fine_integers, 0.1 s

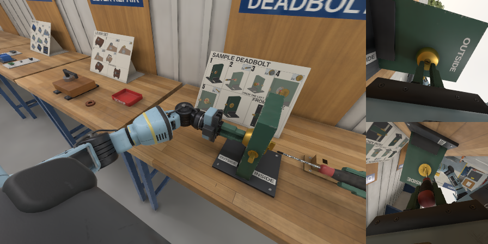R 548 -205 140, 3 100 -2, -82 2 -58, 29. L 557 63 141, -2 -100 0, 0 0 100, 15. Base. Camera 172 43 491, 65 39 -65, 52 -86 0
54805,-20514,13974,-14390,7747,7147,2883,55663,6277,14081,15709,-156,-158,1542,0,0,0

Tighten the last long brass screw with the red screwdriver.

54770,-20525,14070,-15329,4143,3385,0,55673,6274,14075,15702,-155,-157,1547,0,-2,-1
